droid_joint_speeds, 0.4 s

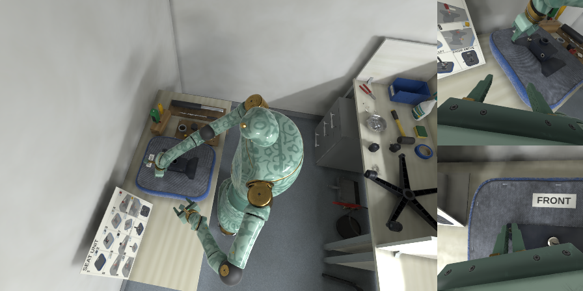R joints 56 -8 -51 41 44 -78 -124, 611 0 93, 38 5 -93, 13 -99 0, 9. L joints 79 71 -114 124 26 -19 -128, 420 208 186, 52 -56 -64, -74 -67 -1, 72. Torso joints 394. Base. Camera 256 533 1517, -2 -47 -88, -100 -4 4

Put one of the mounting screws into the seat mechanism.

[-0.01, 0.01, 0.00, 0.02, -0.01, 0.00, 0.01, 0.75, 0.00, 0.00, 0.00, 0.00, 0.00, 0.00, 0.00, 0.35, 0.000, 0.000, 0.000, 0.000]
